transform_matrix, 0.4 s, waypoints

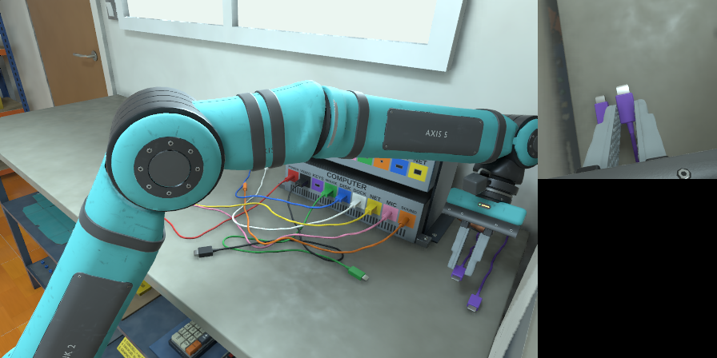R 674 -441 60, -48 0 -88, -1 100 0, 16. Base. Camera 99 -491 465, 68 57 -46, 65 -76 1
matrix: -0.879 -0.006 -0.476 0.674 -0.007 1.000 -0.001 -0.441 0.476 0.002 -0.879 0.060; gripper: 0.016
base: 0.000 0.000 0.000

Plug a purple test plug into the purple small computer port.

matrix: -0.891 0.055 -0.451 0.668 0.049 0.998 0.024 -0.430 0.451 0.000 -0.892 0.082; gripper: 0.000
